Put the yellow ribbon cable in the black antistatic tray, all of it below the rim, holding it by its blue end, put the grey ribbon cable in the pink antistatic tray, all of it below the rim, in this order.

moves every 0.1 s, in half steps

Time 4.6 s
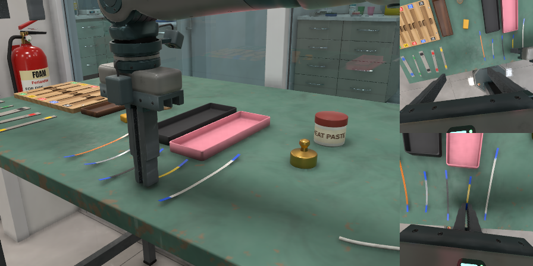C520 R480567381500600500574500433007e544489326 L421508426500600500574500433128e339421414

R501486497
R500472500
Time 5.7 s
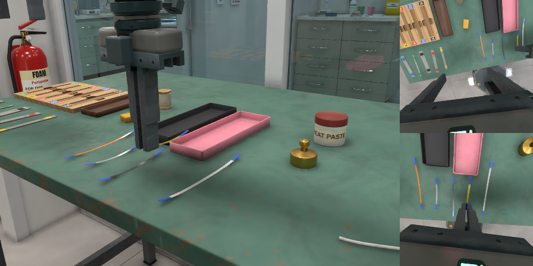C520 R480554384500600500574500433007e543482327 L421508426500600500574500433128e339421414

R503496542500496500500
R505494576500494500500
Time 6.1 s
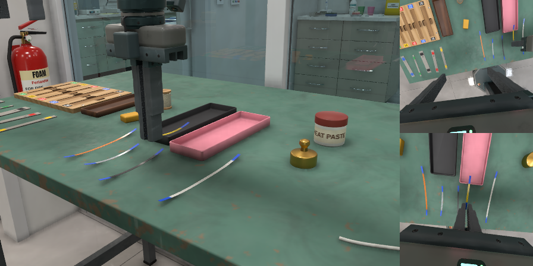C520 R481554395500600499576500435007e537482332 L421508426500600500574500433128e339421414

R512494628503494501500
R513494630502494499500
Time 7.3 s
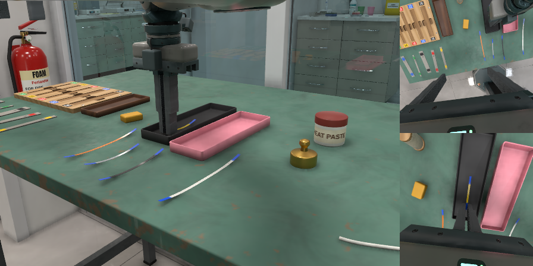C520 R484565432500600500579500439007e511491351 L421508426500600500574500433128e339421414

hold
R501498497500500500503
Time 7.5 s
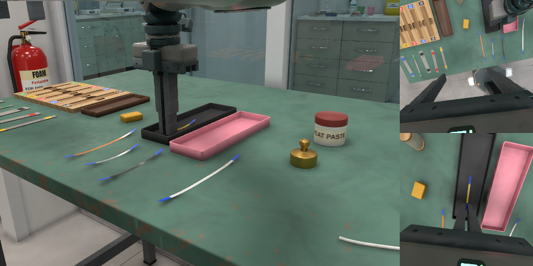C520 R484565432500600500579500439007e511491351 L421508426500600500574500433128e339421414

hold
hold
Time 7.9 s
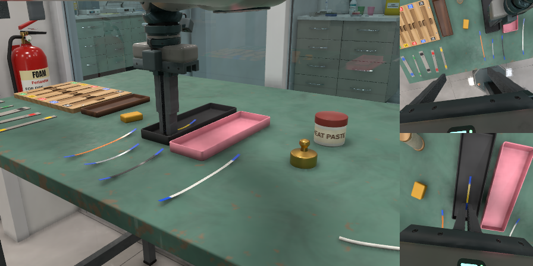C520 R484566432500600500579500439007e511491351 L421508426500600500574500433128e339421414

hold
hold
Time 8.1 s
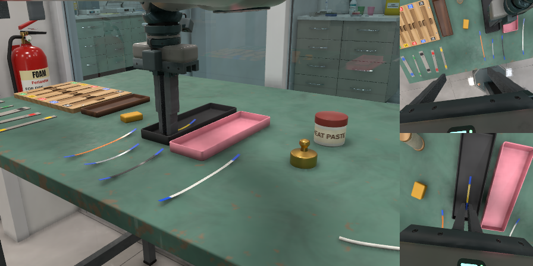C520 R484566432500600500579500439009e511491351 L421508426500600500574500433128e339421414

hold
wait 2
R498494496500500500515
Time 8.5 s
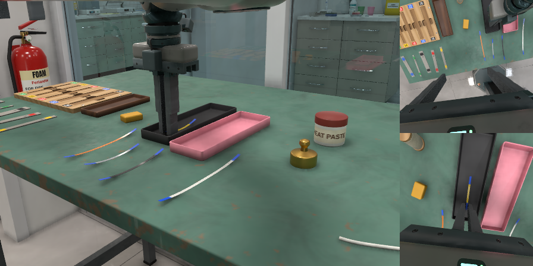C520 R484566432500600500579500439013e511491351 L421508426500600500574500433128e339421414

R498476494
R493454490
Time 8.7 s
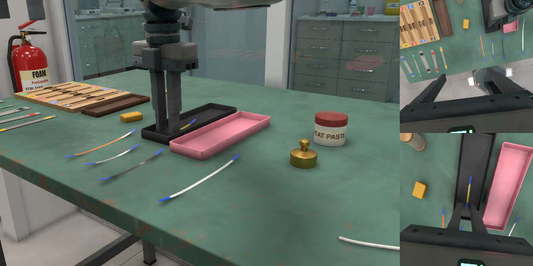C520 R484564432500600500579500439024e511490351 L421508426500600500574500433128e339421414

R477436468502502499500
R456432445500504500500
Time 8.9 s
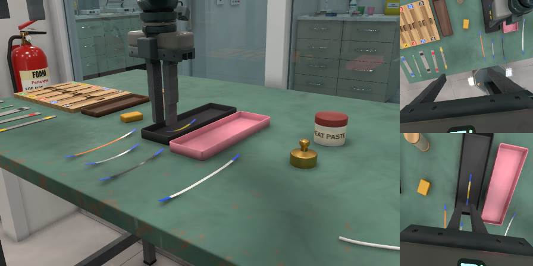C520 R483560431500600500579500439024e513487350 L421508427500600500574500433128e339421414

R442448427500506500500
R436472423500508500500
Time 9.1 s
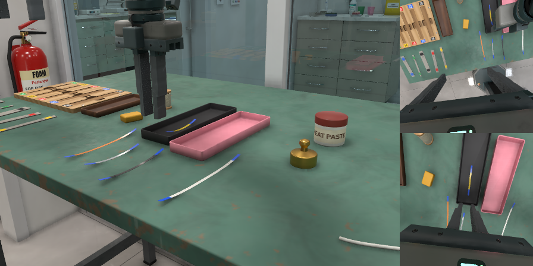C520 R478554425500600501578500438024e516484348 L421508426500600500574500433128e339421414

R447492434498508501500
R461500450499508503500
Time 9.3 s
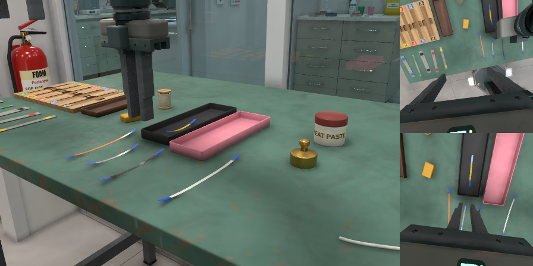C520 R473553419501600501577500436024e519482347 L421508426500600500574500433128e339421414

R478500470
R488500483
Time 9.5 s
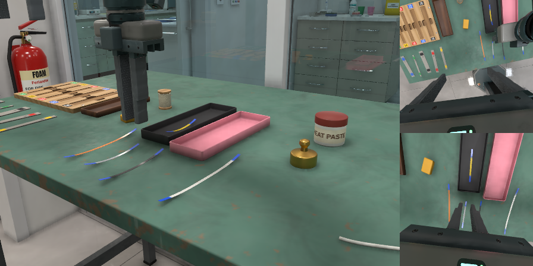C520 R470554416500600501576501434024e520483346 L421508426500600500574500433128e339421414

hold
hold
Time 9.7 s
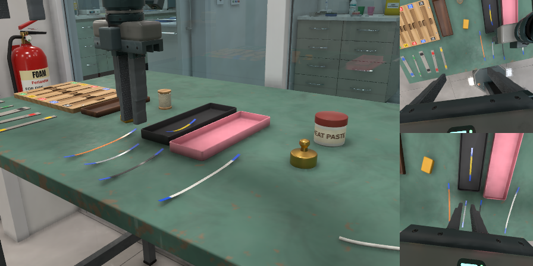C520 R470554416500600501575501434024e520483346 L421508426500600500574500433128e339421414

hold
hold
R499518498
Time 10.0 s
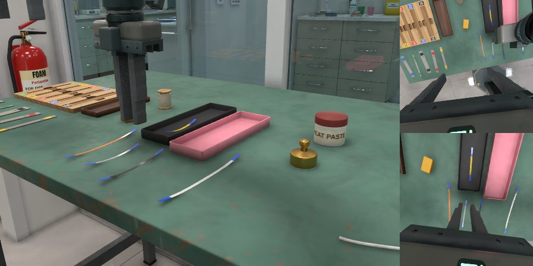C520 R470554416500600500575501434024e520483346 L421508426500600500574500433128e339421414

R498538496499500498500
R498556496
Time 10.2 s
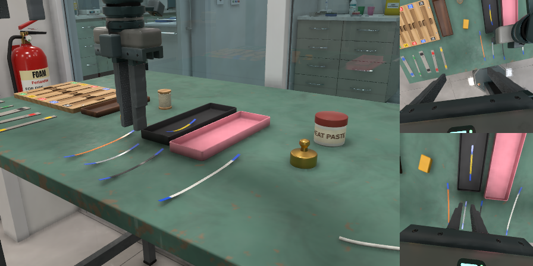C520 R470558415500600500575500434024e520484346 L421508426500600500574500433128e339421414

R497556497
R498550496500498500500
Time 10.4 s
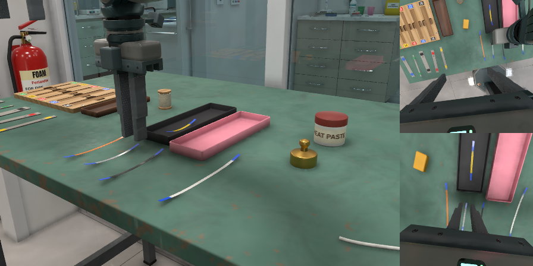C520 R469563415500600500575500434024e519487347 L421508426500600500574500433128e339421414

R498536496
R498520496
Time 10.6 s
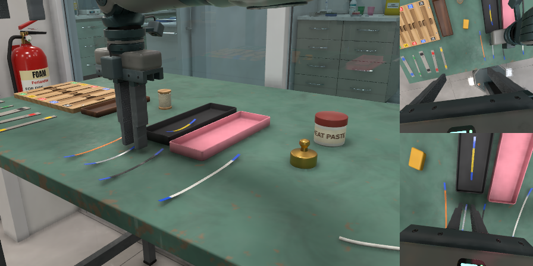C520 R469566415500600500576500435024e519490347 L421508426500600500574500433128e339421414

hold
hold
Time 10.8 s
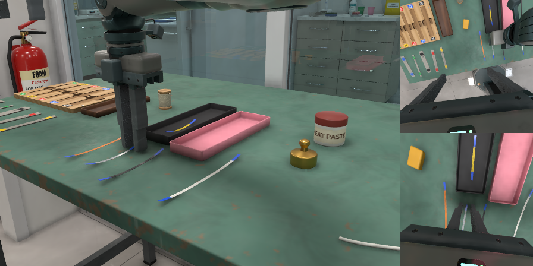C520 R469567415500600500576500435024e519490347 L421508426500600500574500433128e339421414

hold
R501498497500500500484
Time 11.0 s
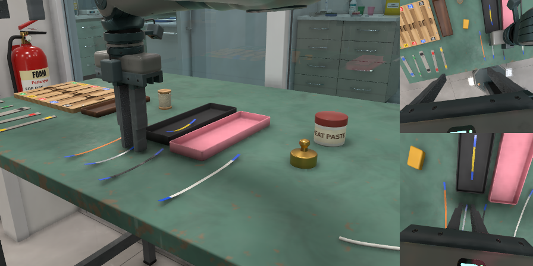C520 R469567415500600500576500435020e519490347 L421508426500600500574500433128e339421414

hold
hold
hold
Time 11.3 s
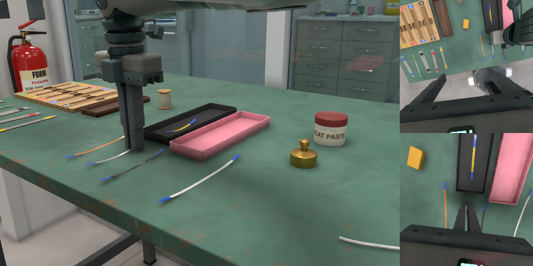C520 R469567415500600500576500435007e519490347 L421508426500600500574500433128e339421414

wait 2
R501484497
R501468497
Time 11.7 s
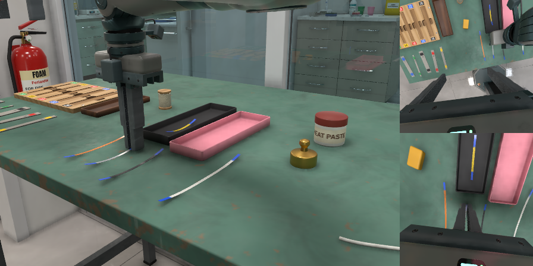C520 R469567415500600500576500435007e519490347 L421508426500600500574500433128e339421414

R506448499
R512436502
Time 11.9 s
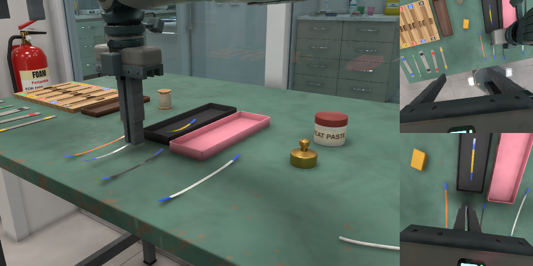C520 R470563415500600500576500435007e519488347 L421508426500600500574500433128e339421414

R517436504
R519448505
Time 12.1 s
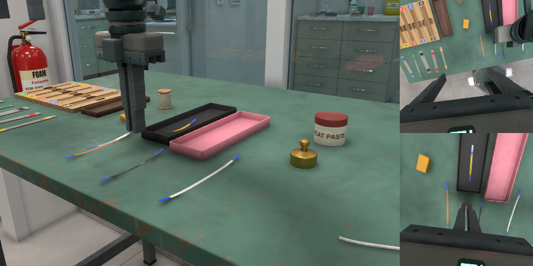C520 R471557416500600500576500435007e520485346 L421508426500600500574500433128e339421414

R514468503
hold
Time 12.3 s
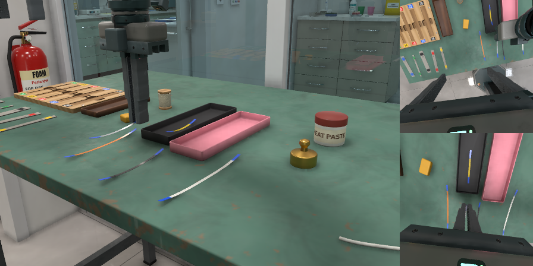C520 R472554417500600500576500435007e520483346 L421508426500600500574500433128e339421414

hold
R501496497
hold
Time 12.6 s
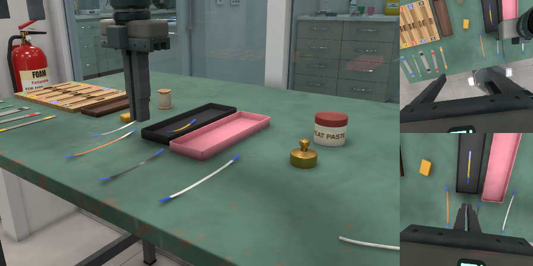C520 R473553417500600500576500435007e520482346 L421508426500600500574500433128e339421414

hold
R519498505
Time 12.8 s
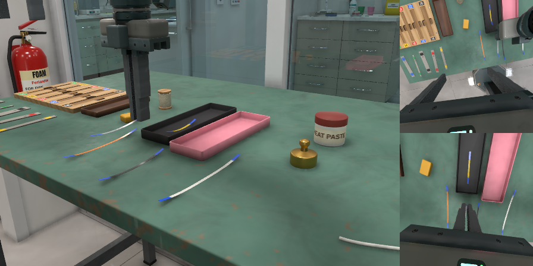C520 R473553417500600500576500435007e520482346 L421508426500600500574500433128e339421414

R541496513
R574496524502498499500
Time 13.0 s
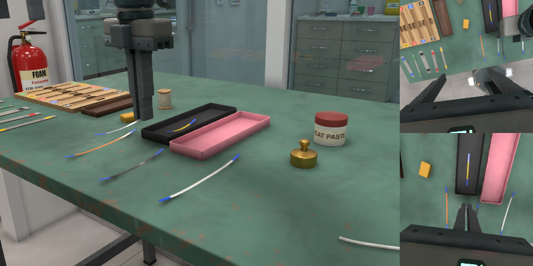C520 R475553418500600500576500435007e521482346 L421508426500600500574500433128e339421414

R597494532
R615492539502496499500
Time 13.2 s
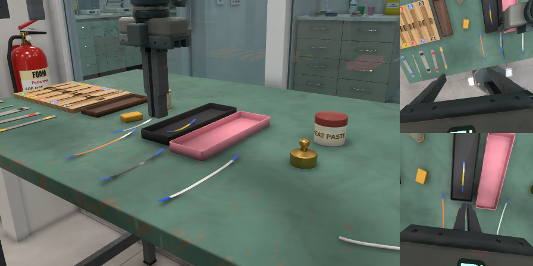C520 R483553421500600500576500436007e522482345 L421508426500600500574500433128e339421414

R621492541
R621496543
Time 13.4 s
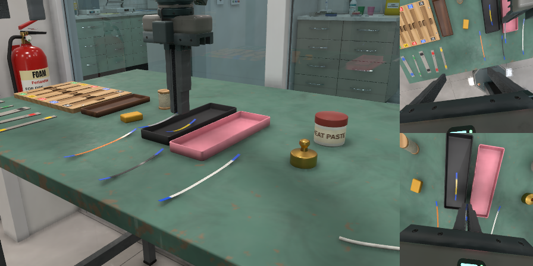C520 R493552424500600500577500436007e523483344 L421508426500600500574500433128e339421414

R617504543502498499500
R601522537
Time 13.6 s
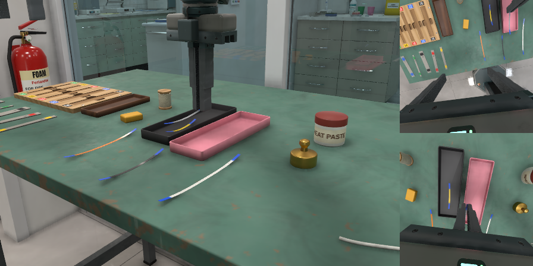C520 R504552428500600500577500437007e522483345 L421508426500600500574500433128e339421414

R582540528
R554552518
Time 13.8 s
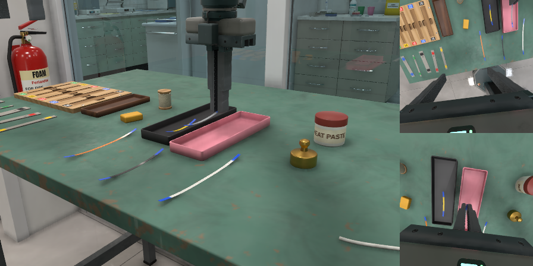C520 R512555431499600500578500437007e520485346 L421508426500600500574500433128e338421414

R531556511
R512548503
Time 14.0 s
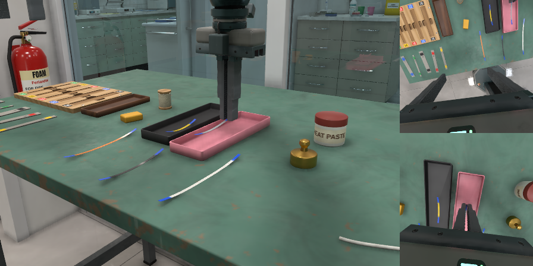C520 R515560433500600500578500437007e518488347 L421508426500600500574500433128e339421414

R504536498
R501520497
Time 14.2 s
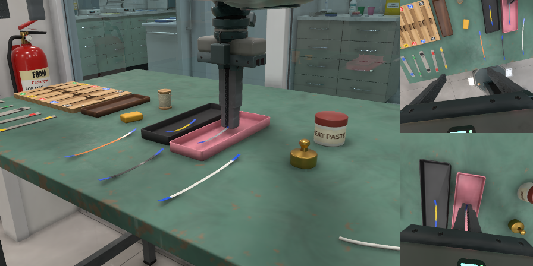C520 R516564433500600500578500437007e518490347 L421508426500600500574500433128e339421414

R500508496
hold
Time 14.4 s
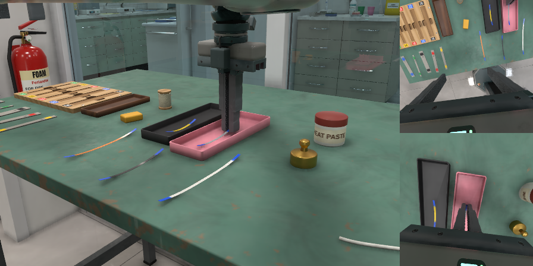C520 R516565433500600500578500437007e518491347 L421508426500600500574500433128e338421414

hold
R500498496500498500517
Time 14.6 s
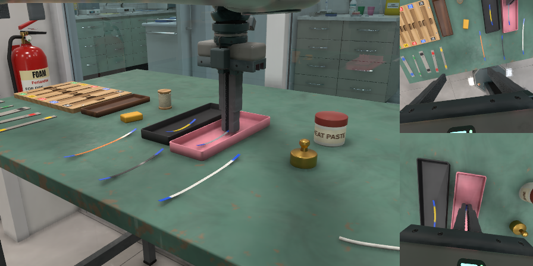C520 R516566433500600500578500437007e518491347 L421508426500600500574500433128e338421414

hold
hold
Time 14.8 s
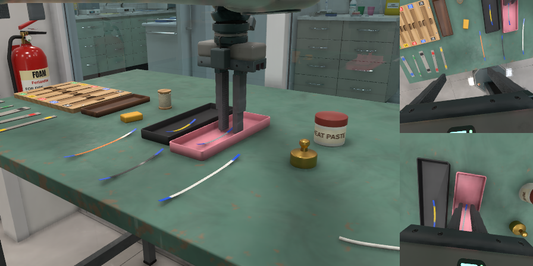C520 R516566433500600500578500438024e518491347 L421508426500600500574500433128e339421414

hold
R498494496
R499478498
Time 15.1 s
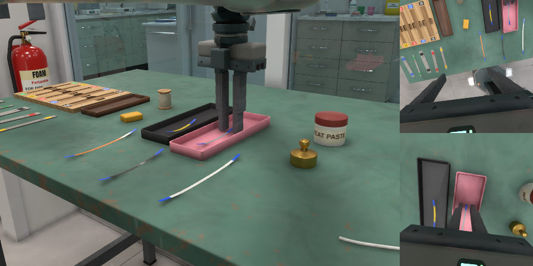C520 R516566433500600500578500438024e518491347 L421508426500600500574500433128e339421414

R498456496
R497424493
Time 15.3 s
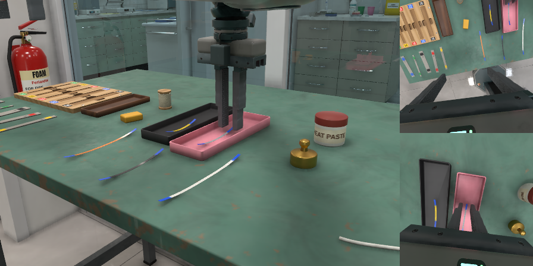C520 R516563433500600500578500438024e518489347 L421508426500600500574500433128e339421414

R490400482500500500540
R479390466500500500540
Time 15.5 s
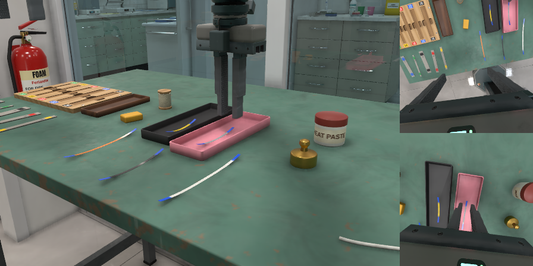C520 R515555433500600500578500438038e520485346 L421508427500600500574500433128e338421414

R463396446500500500540
R459416435500500500540
